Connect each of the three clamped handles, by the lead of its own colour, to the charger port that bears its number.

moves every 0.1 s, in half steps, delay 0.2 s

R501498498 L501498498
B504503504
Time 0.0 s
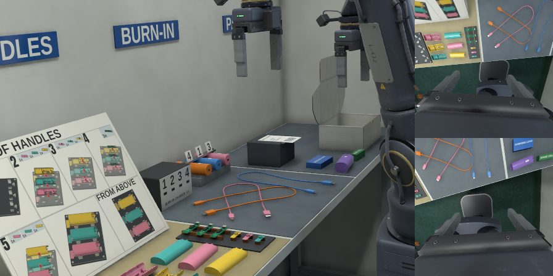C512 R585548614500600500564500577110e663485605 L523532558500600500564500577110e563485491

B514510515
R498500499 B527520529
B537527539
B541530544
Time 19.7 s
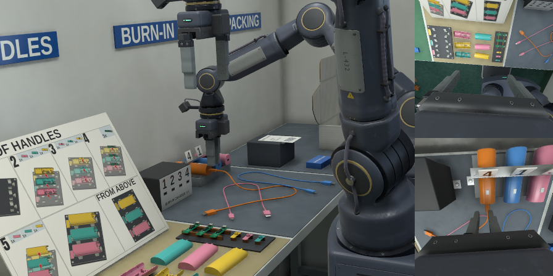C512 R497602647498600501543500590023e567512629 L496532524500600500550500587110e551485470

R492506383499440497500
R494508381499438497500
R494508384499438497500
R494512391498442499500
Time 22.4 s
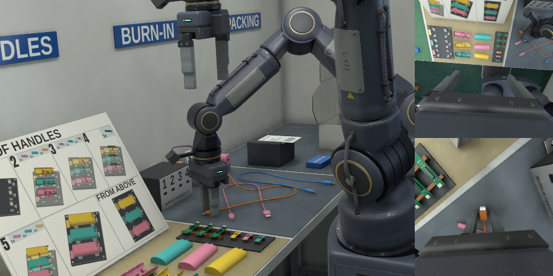C512 R493619591500600500451500587028e554515612 L496532524500600500550500587110e551485470

hold
hold
hold
hold
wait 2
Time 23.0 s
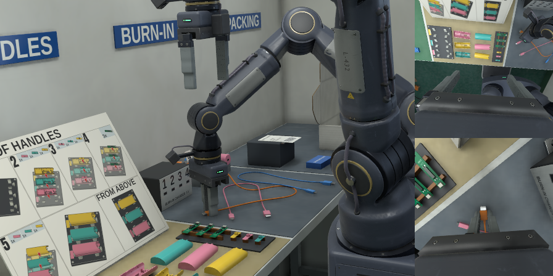C512 R493619591500600500451500587015e554515612 L496532524500600500550500587110e551485470

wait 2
R500494504
R500484507500502500500
R500472514499510502500
R499464521499520502500
R498464529499534502500e517488511
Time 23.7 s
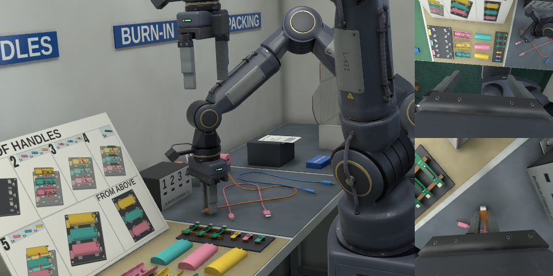C512 R493617592500600500452500588015e554514613 L496532524500600500550500587110e551485470

R497468538501544503500e517488511
R498476551501554503500
R498486558499560502500
R496494564499562502500
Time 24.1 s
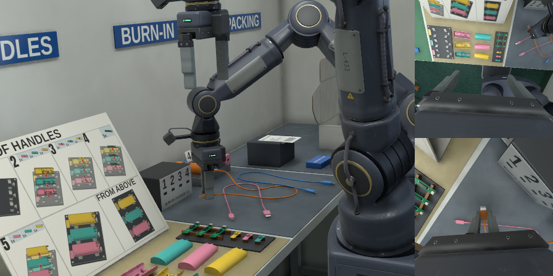C512 R492610600499600500478500598015e558511615 L496532524500600500550500587110e551486470

R495496566501562503500
R492500557502556504500
R488502552502552504500
R483504544502540501500
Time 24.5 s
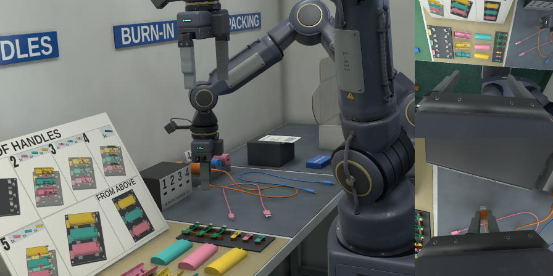C512 R491609612498600500519500598015e560510616 L496532524500600500550500587110e551485470

R482504539500526500500
R485504526500512500500
R490502515
R496500507
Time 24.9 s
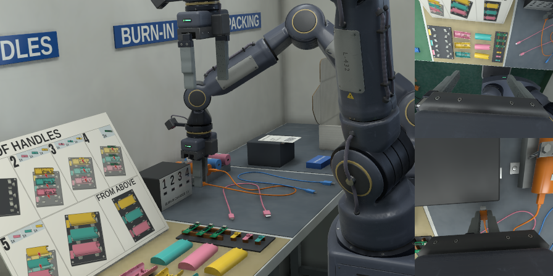C512 R487610622497600502549500587015e558512617 L496532524500600500550500587110e551485470

R498500503
hold
hold
hold
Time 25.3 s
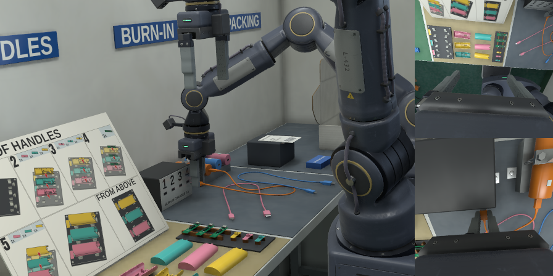C512 R486610624497600502549499587015e557514618 L496532524500600500550500587110e551485470

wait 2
R502498501
R498496503499500502500
R497496505
R497498505
R495498504
R492498505
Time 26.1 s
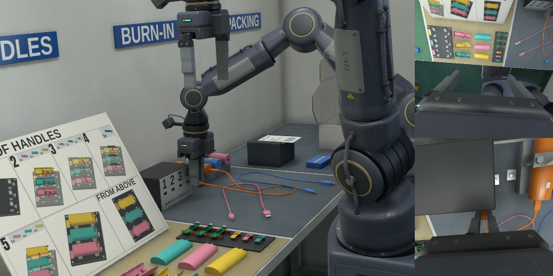C512 R485610625496600502549500587015e557514618 L496532524500600500550500587110e551485470

R492498505
R492500505
R491502506
R488502507
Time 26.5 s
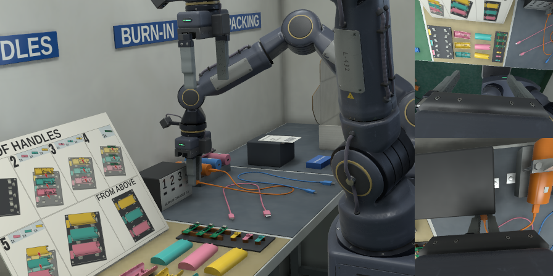C512 R484609626496600502549500587015e556516618 L496532524500600500550500587110e551485470

R487502508
R485502509
R485502509
R483502511
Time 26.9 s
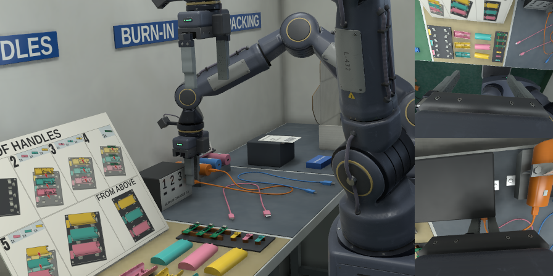C512 R483609626497600502549500587015e554518618 L497532524500600500550500587110e551485470

R479502515501500506500
R499500502500500500500
R499502502502500504500
hold
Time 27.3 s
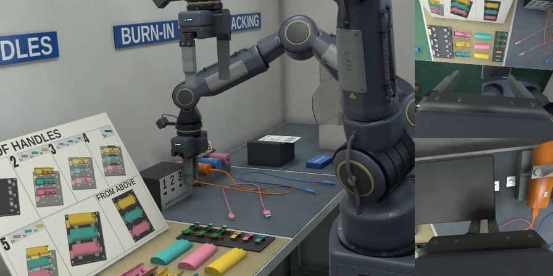C512 R482609627499600500549500587015e553519618 L497532524500600500550500587110e551485470

hold
hold
hold
R498502503501500503500
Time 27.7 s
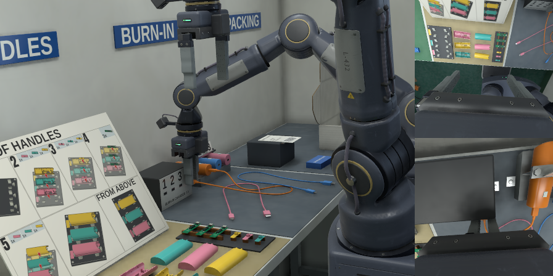C512 R482609627498600501549500587015e554518618 L496532524500600500550500587110e551485470

R499502502501500506500
hold
R502500501
hold
hold
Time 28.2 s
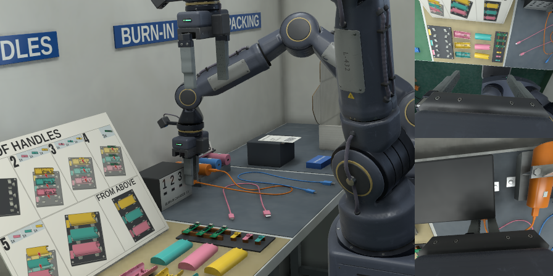C512 R482609627496600502549501587015e555517618 L496532524500600500550500587110e551485470

hold
R503500499
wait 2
R504500500501500498510
R504500500501500498508
hold
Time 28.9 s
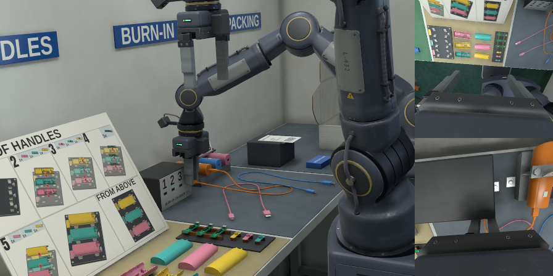C512 R482609627496600502549501587015e555517618 L496532524500600500550500587110e551485470

hold
hold
R501498498
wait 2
R503492499
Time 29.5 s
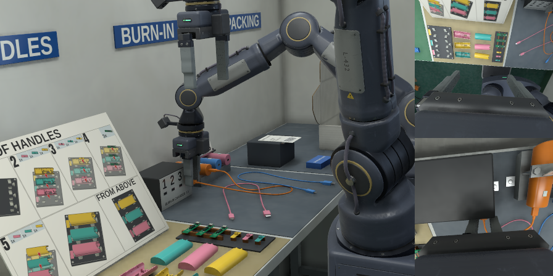C512 R482610627496600502549500587023e555517618 L496532524500600500550500587110e551486470

R503482499
R506468494499494502508
R510456488500480500500
R516458479498462499500
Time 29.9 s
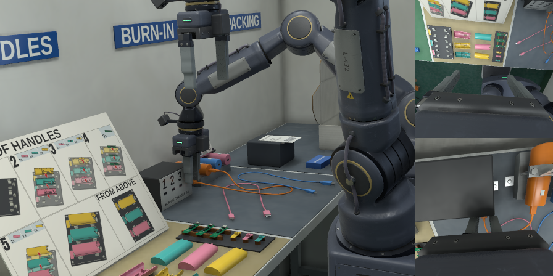C512 R482607626496600502549500587023e555516618 L496532524500600500550500587110e551485470

R521474468498448499500
R522490462501440498500
R524498456501434498500
R524502456499436497500
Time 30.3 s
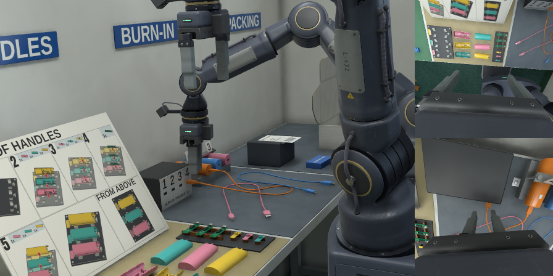C512 R486600621496600500520500598031e560511618 L496532524500600500550500587110e551485470

R524504459499438497500
R526504457501436498500
R526502457500436500500
R523502458500438500500
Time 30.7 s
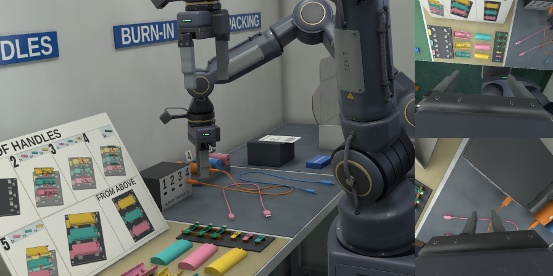C512 R490601611498600499471500596031e562509619 L496532524500600500550500587110e551485470

R523504458501438498500
R523506458501436498500
R524506459501436498500
R524508459500438500500
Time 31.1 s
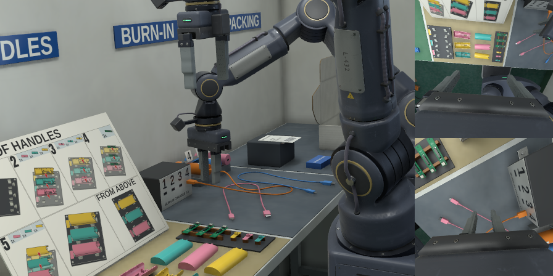C512 R494602603499600499435500576031e564508619 L496532524500600500550500587110e551485470

R524510459500438500500
R522512462502438501500
R521512464502442501500
R519512467501454498500e492510505
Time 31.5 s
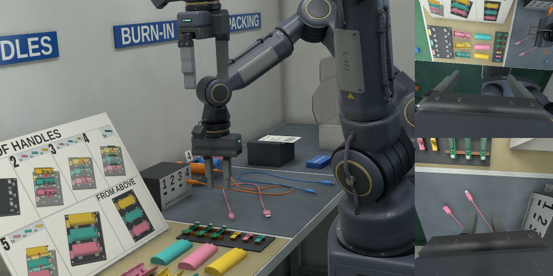C512 R499604594500600500407500537031e564508619 L496532524500600500550500587110e551485470

R518514469501464498500
R516514475500476500500
R512508482
R508504488500498500500
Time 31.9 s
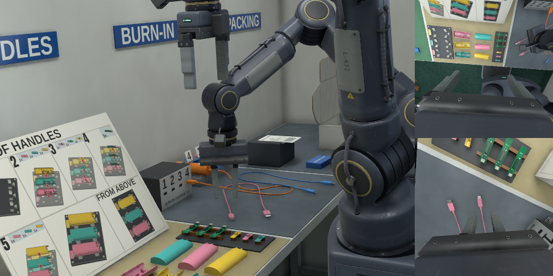C512 R503607586500600501400500499031e562509620 L496532524500600500550500587110e551485470

R504504493
R504502498
hold
R503498499
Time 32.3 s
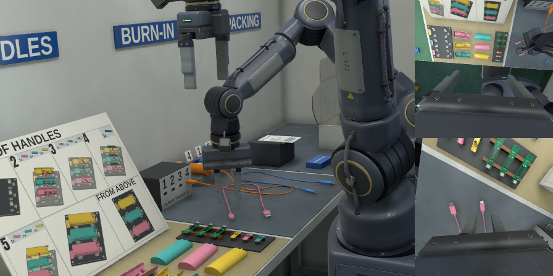C512 R504609584500600501400500496031e562510619 L496532524500600500550500587110e551485470

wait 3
R503510499499500502494
R506522499
R507536497
R505540496
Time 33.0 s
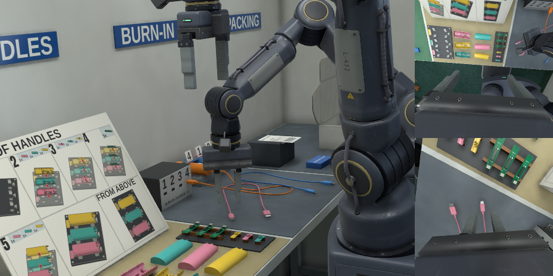C512 R505609583500600500400500496031e562510619 L496532524500600500550500587110e551485470

R503532499
R503520499
R503508499
hold
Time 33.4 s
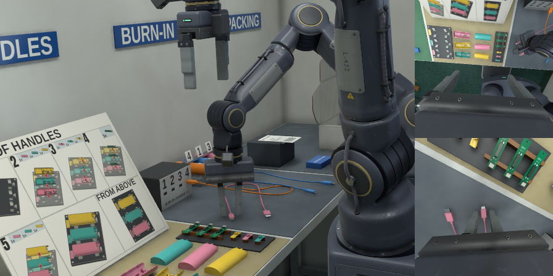C512 R505617583500600500400500496025e558513618 L496532524500600500550500587110e551485470

R502498501
R502498501500500500475
hold
hold
hold
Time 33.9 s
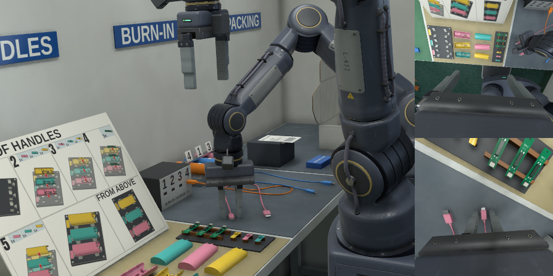C512 R505619583500600500400500497025e558513618 L496532524500600500550500587110e551485470

hold
hold
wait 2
R502490501
R502480504
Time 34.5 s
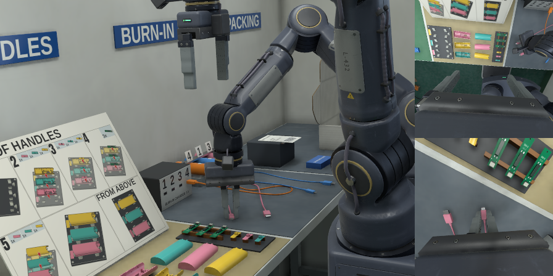C512 R505619583500600500400500497011e558513618 L496532524500600500550500587110e551485470

R503464509500506500500
R504448517500514500500
R505442529500528500500
R507442545500544500500
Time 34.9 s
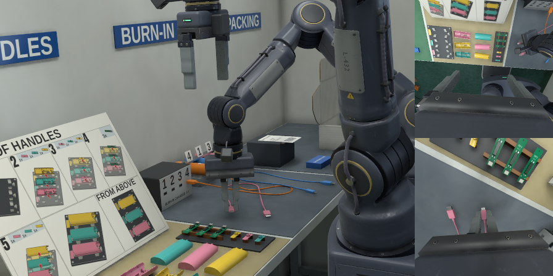C512 R506613584500600500400500500011e560511619 L496532524500600500550500587110e551485470

R508460565498556499500
R512478581500562500500
R513492590500562500500
R512496591500564500500
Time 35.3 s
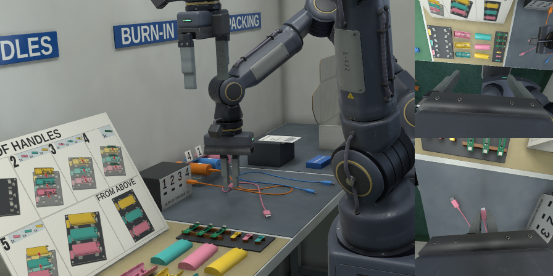C512 R507603596500600500406500534011e569505621 L496532524500600500550500587110e551485470

R512500591500564500500
R512500591501562498500
R512498591502562501500
R512498589502562501500
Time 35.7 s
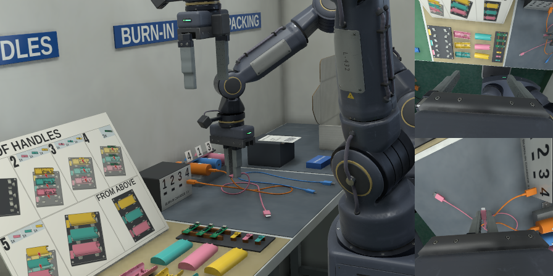C512 R510603616500600500433500574011e575503625 L496532524500600500550500587110e551485470

R512500591500564500500
R511500590500562500500
R512498591500562500500
R513498590500562500500
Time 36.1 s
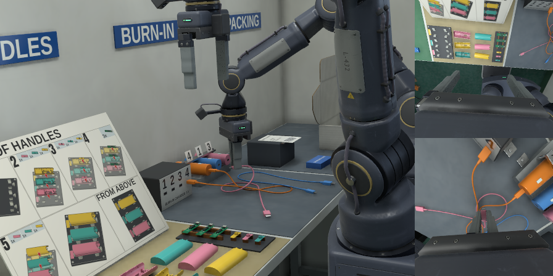C512 R512603636500600500475500597011e579503628 L496532524500600500550500587110e551485470

R513498590502564501500
R512500589502562501500
R511502586500554500500e495526526
R507506581500546500500
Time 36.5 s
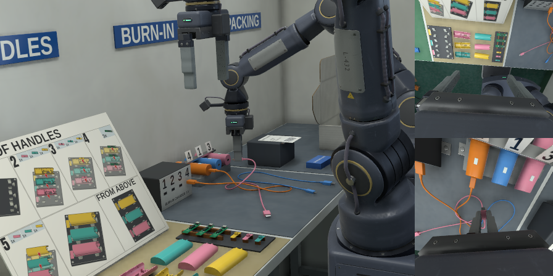C512 R515602656500600500523500597011e580505632 L496532524500600500550500587110e551485470

R501518565500528500500
R494528546502510501500
R494524524
R495516511
